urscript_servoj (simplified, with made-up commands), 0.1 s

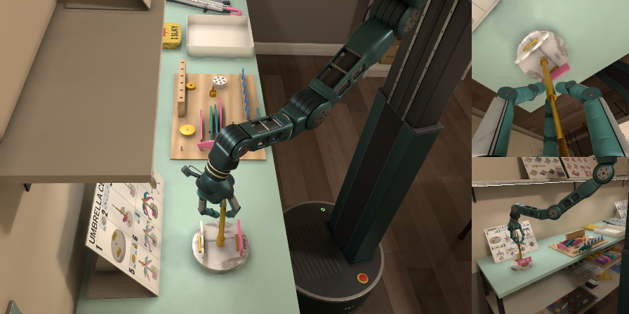R joints -21 49 55 -4 -76 -167, 606 212 194, -21 2 -98, -97 -16 20, 21, tips 0 -19 152, 16 9 153, -16 9 152. Torso joints 788. Base. Camera 881 903 1183, -27 -64 -72, -94 32 7
servoj([-0.3720, 0.8515, 0.9683, -0.0630, -1.3256, -2.9092])
rq_move(219)
set_thumb([0.000, -0.019, 0.152])
set_index([0.016, 0.009, 0.153])
set_middle([-0.016, 0.009, 0.152])
set_torso([0.788])
set_base([0.000, 0.000, 0.0000])

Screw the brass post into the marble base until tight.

servoj([-0.3737, 0.8481, 0.9748, -0.0681, -1.3295, -2.8991])
rq_move(234)
set_thumb([0.000, -0.015, 0.152])
set_index([0.012, 0.006, 0.153])
set_middle([-0.012, 0.007, 0.152])
set_base([0.000, 0.000, 0.0002])
